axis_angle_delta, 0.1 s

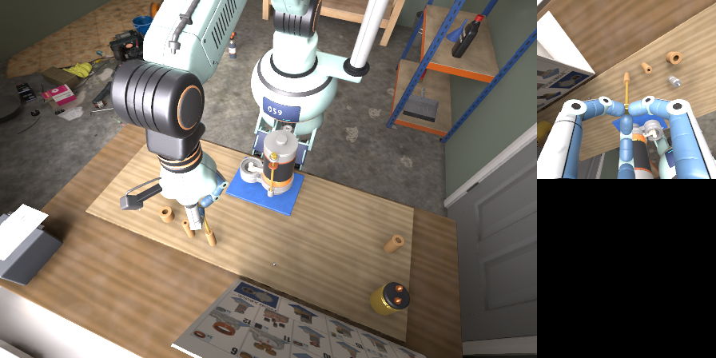R 600 16 992, 1 1 -100, -87 -50 -1, 7, tips 0 -11 132, 10 6 132, -10 6 132. Base. Camera 782 206 1438, -54 -17 -82, -36 93 4

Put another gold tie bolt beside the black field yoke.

position: 0.0 0.0 2.9; rotation: -0.01 1.00 0.01 0.1; gripper: 0.0; thumb: 0.0 0.6 -0.4; index: -0.9 -0.5 -0.6; middle: 0.9 -0.5 -0.7
